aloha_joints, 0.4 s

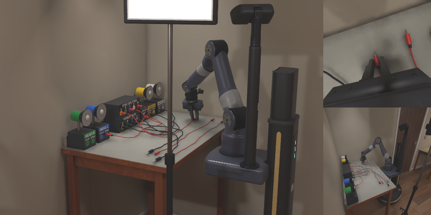R joints 33 35 93 -27 43 75, 422 -322 815, 1 -38 -93, -100 -1 0, 19. Torso joints 382. Base. Camera -654 2156 1563, 45 -86 -25, -89 -46 0
[0.584, 0.614, 1.618, -0.477, 0.742, 1.302, 0.18, 0.382, 0.000, 0.000, 0.000]

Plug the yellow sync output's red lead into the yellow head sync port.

[0.582, 0.617, 1.618, -0.480, 0.744, 1.315, 0.00, 0.382, 0.000, 0.000, 0.000]
